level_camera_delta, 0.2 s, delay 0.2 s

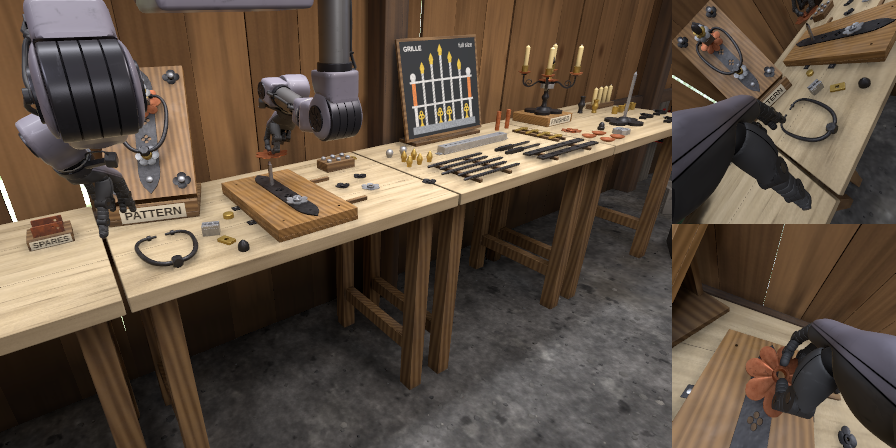R -203 362 1269, -18 97 -13, -35 6 94, 10, tips 15 29 109, 22 61 110, 5 45 63, -12 43 56, -28 40 51. L -449 349 784, 0 100 0, 6 0 -100, 96, tips 15 12 123, 26 -105 124, 5 -106 125, -16 -106 122, -40 -102 103. Base. Camera 1323, -1 43 90, 100 3 0

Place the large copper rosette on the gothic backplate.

R491514501500495500490t504517492i499485491m500500500r500500500l500500500 L500500500500500500500 B500500500
